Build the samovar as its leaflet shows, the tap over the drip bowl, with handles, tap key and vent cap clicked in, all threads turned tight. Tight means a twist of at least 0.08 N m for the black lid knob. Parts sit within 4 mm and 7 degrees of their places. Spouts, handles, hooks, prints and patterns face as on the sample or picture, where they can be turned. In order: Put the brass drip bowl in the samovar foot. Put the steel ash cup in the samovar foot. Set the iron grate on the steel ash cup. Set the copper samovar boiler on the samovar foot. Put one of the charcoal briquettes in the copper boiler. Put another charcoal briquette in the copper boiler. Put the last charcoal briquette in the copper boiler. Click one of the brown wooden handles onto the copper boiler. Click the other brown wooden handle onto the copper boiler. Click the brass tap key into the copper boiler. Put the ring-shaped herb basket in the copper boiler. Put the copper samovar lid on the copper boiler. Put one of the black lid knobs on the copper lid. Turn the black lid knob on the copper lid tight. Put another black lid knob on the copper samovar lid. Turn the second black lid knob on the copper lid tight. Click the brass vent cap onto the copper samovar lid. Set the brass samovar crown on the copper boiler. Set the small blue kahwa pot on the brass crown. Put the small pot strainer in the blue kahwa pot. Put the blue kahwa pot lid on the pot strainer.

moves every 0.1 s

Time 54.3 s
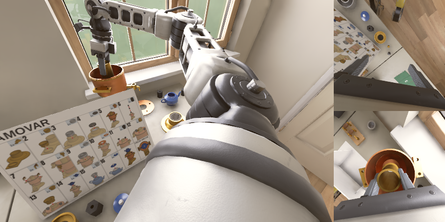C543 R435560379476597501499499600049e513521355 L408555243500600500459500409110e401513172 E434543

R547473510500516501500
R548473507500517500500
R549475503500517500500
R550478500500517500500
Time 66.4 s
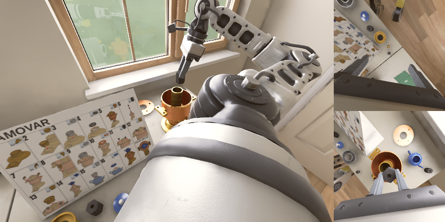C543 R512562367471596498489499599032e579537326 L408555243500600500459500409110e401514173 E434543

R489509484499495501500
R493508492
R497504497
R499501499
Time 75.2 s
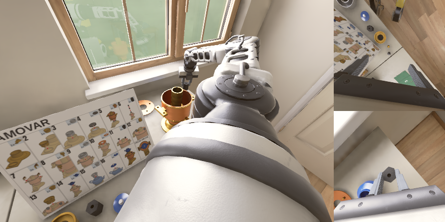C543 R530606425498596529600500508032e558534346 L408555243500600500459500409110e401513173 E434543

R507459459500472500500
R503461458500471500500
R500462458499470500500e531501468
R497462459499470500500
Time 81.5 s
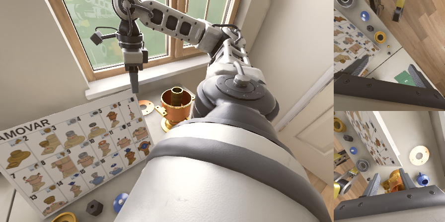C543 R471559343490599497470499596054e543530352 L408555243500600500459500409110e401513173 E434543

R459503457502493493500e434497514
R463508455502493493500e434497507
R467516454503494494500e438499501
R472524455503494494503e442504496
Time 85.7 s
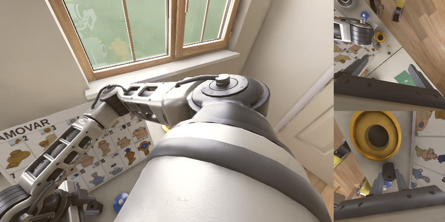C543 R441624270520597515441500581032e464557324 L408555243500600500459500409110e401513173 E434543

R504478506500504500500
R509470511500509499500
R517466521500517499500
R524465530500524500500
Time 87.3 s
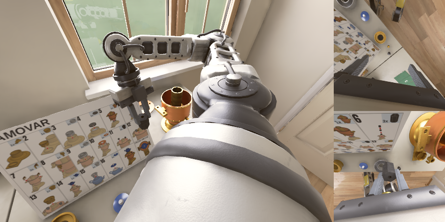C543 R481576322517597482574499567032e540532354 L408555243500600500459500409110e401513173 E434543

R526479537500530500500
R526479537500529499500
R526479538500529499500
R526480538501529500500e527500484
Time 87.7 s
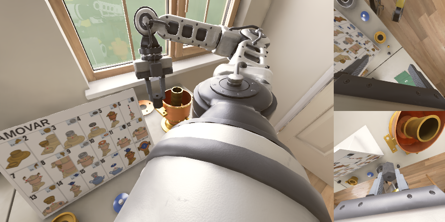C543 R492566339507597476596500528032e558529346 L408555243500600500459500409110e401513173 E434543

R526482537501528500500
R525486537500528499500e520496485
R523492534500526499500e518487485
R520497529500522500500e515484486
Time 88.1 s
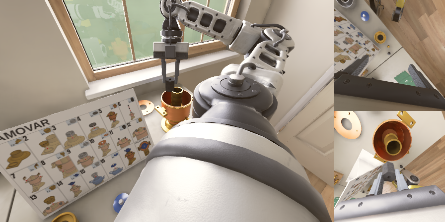C543 R503560354497597475599499486032e567527339 L408555243500600500459500409110e401514173 E434543

R516503524501518500500e513485487
R513507519501514500500
R508509512501509499500
R504508507500505499500
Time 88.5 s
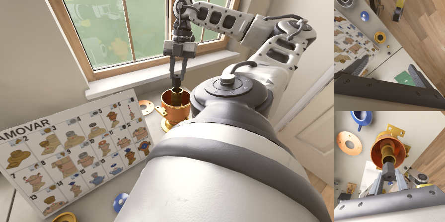C543 R509563363492597477594499465032e571523335 L408555243500600500459500409110e401514173 E434543

R502504503500502500500
hold
hold
R499500500
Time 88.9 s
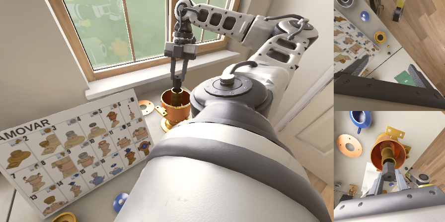C543 R509564363492597477593499464032e572523335 L408555243500600500459500409110e401514173 E434543

hold
hold
hold
R500501500
R500503499
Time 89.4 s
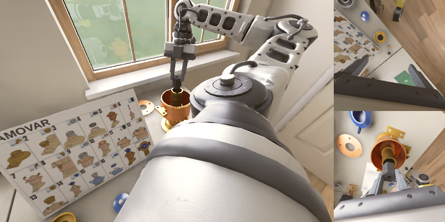C543 R509564364492597477593499464032e571523335 L408555243500600500459500409110e401514173 E434543

R501504499
R501505499500501500500
R501505500
R500505500
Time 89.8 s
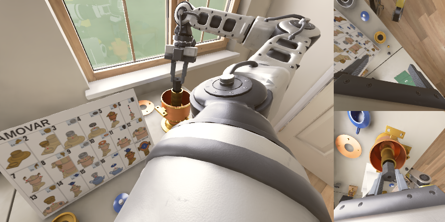C543 R510566363492597477593499463032e572523334 L408555243500600500459500409110e401514173 E434543

R500505500
R500506500
R500505500
R500505500
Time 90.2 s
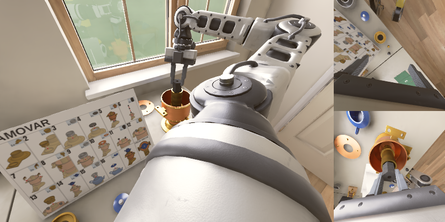C543 R510569363492597477593499463032e572523334 L408555243500600500459500409110e401514173 E434543

R500505500
R500505500
R500504500
hold
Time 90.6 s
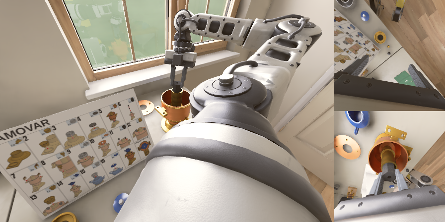C543 R509571363492597477593499463032e572522334 L408555243500600500459500409110e401514173 E434543

hold
hold
R500505500
R500510500
R500511500
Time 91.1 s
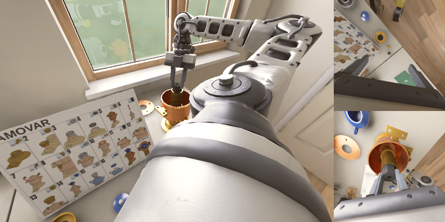C543 R509573363492597477593499463032e572522334 L408555243500600500459500409110e401514173 E434543

R500508500
R500505500
hold
hold
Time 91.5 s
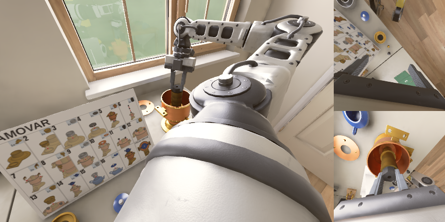C543 R509575363492597477593499463032e572522334 L408555243500600500459500409110e401514173 E434543

R500500500500500500510
hold
hold
hold
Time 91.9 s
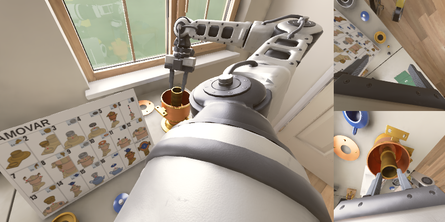C543 R509575363491597477593499463042e572522333 L408555243500600500459500409110e401514173 E434543

hold
hold
R500496500
R500490500
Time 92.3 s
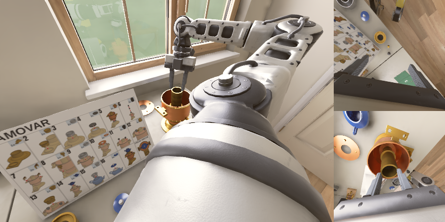C543 R509574363491597477593499463042e572522333 L408555243500600500459500409110e401514173 E434543

R500479500
R500470500e498501502
R500461500e497499503
R500455500e494487503
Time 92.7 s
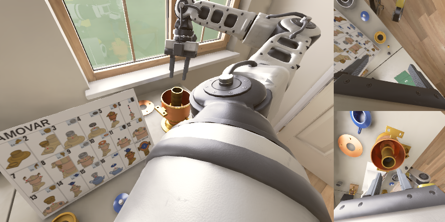C543 R510559363491597477593500463042e572522334 L408555243500600500459500409110e401514173 E434543

R498457500500499500500e492481503
R494463500500498500500e489481505
R484474500501495499500e484485510
R475484500502492499500e479488514
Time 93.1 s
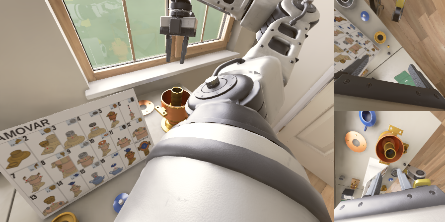C543 R505545363493597478595499468042e567514337 L408555243500600500459500409110e401513173 E434543

R466493499504490499500e475492517
R460498497505487499500e469498521
R460501492505486500500e471499518
R463501487505486500500e476486509
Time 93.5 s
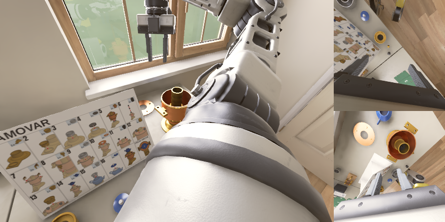C543 R491544362498599483599499484042e555512344 L408555243500600500459500409110e401514173 E434543

R466499484505485500500e478467499
R466499475506483501500e480457491
R465500464507481501500e479462490
R471500459506482502500
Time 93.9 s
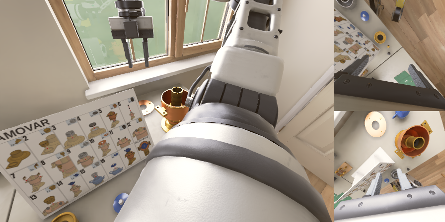C543 R474544349502600493599499512042e546497343 L408555243500600500459500409110e401513173 E434543

R479500460505485502500
R487499465504488502500
R492499471503490501500
R495500479502493501500
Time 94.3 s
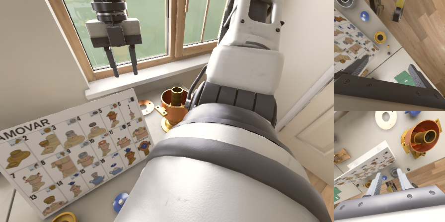C543 R469544335501600499596499529042e541490340 L408555243500600500459500409110e401513173 E434543

R497500487501496501500
R499499493
hold
R500500500
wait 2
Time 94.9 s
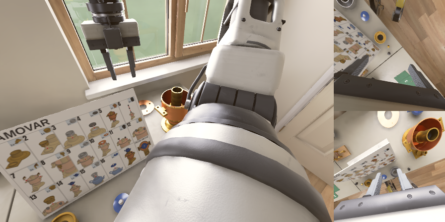C543 R468544332500600500595500531042e540488339 L408555243500600500459500409110e401513173 E434543

B500500498
B500500493
B500500487
B500500480
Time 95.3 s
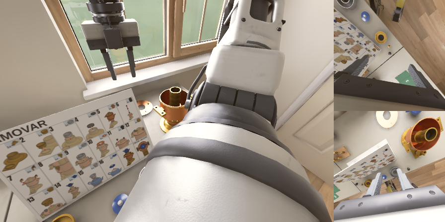C543 R468544332500600500595500531042e540489339 L408555243500600500459500409110e401513173 E434543

B500500473
R501500500 B500500467
L500500501 B499500461
B499500455
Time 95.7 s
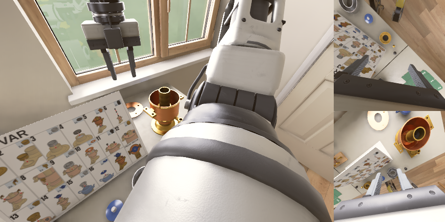C543 R469544332500600500595500531042e541489339 L408555243500600500459500409110e402513173 E435543

B500500449
B500500444
B500500439
R501500500 B499500435
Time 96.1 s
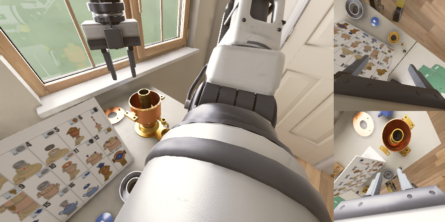C543 R469544332500600500595500531042e541489339 L408555244500600500459500409110e401513173 E435543

B499500431
B499500427
L500500501 B500500423
B500500421
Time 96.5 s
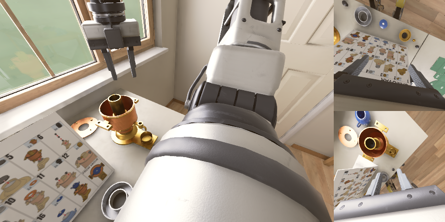C543 R469544332500600500595500531042e541489339 L408555244500600500459500409110e401513173 E434543

B499500419
B499500417
R501500500 B499500416
B499500415
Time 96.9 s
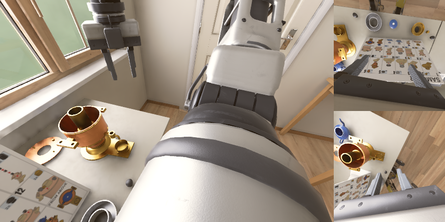C543 R469544332500600500595500531042e541489339 L408555244500600500459500409110e401513173 E434543

B499500415
B500500416
B500500417
L500500500 B499500418
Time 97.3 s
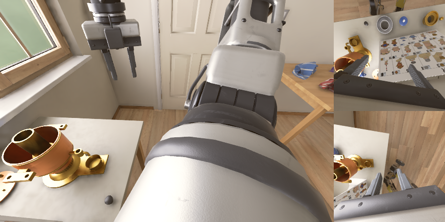C543 R469544332500600500595500531042e544489338 L408555244500600500459500409110e400513177 E434543

B499500420
B499500423
B500500426
B500500429
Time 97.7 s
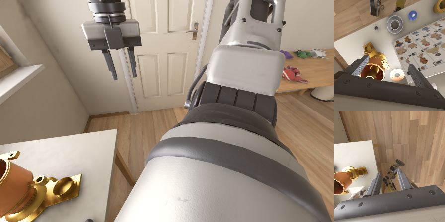C543 R469544332500600500595500531042e541489339 L408555244500600500459500409110e401513173 E434543

B499500433
B499500438
B500500443
R499500500 L500500499 B500501448
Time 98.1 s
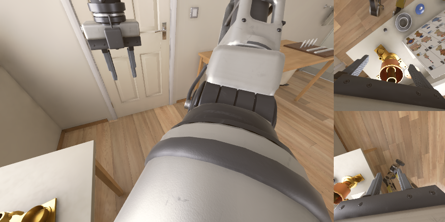C543 R469544332500600500595500531042e541489339 L408555244500600500459500409110e401513173 E434543

B499500453
B499500459
B500500465
R499500500 B500500472
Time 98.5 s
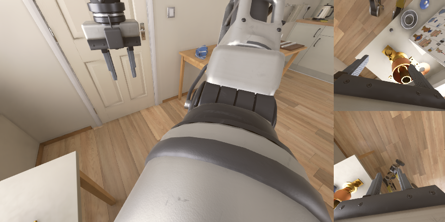C543 R469544332500600500595500531042e540489339 L408555244500600500459500409110e401513173 E434543

L499500499 B500500478
B500500484
R499500499 L500500499 B500500491
hold
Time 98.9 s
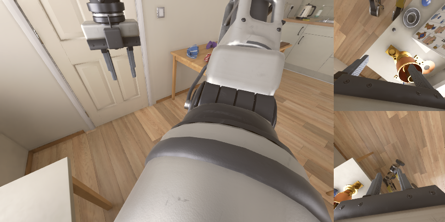C543 R468544332500600500595500531042e540489339 L408555243500600500459500409110e401513173 E434543

hold
hold
hold
E504500
E518501
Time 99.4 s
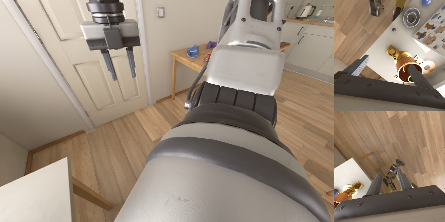C543 R469544332500600500595500531042e540488339 L408555244500600500458500409110e401513173 E435543

E542501
E571501
E599501
E625501
